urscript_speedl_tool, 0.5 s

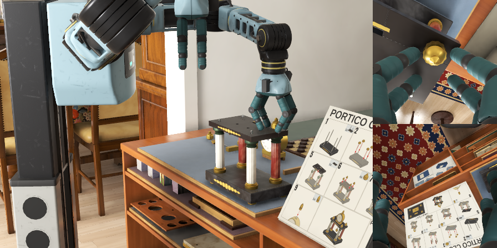R 8 180 1231, 0 100 0, 1 0 100, 112, tips 19 -66 131, 19 66 131, -19 66 131, -19 -66 131. L 209 396 1516, 0 100 0, 82 0 -57, 32, tips 18 24 131, 19 -24 131, -19 -24 131, -19 24 131. Base. Camera 603, -1 25 97, 100 2 0

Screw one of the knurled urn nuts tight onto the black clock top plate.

speedl(in_tool([0.000, 0.000, 0.000, 0.00, 0.00, 0.00]), a=5) # right
rq_move(0) # right
set_thumb([0.000, 0.000, 0.000]) # right
set_index([0.000, 0.000, 0.000]) # right
set_middle([0.000, 0.000, 0.000]) # right
set_ring([0.000, 0.000, 0.000]) # right
speedl(in_tool([0.017, 0.031, 0.001, 0.00, 0.01, -2.01]), a=5) # left
rq_move(182) # left
set_thumb([0.000, 0.000, 0.000]) # left
set_index([0.000, 0.000, 0.000]) # left
set_middle([0.000, 0.000, 0.000]) # left
set_ring([0.000, 0.000, 0.000]) # left
set_base([0.000, 0.000, 0.000])
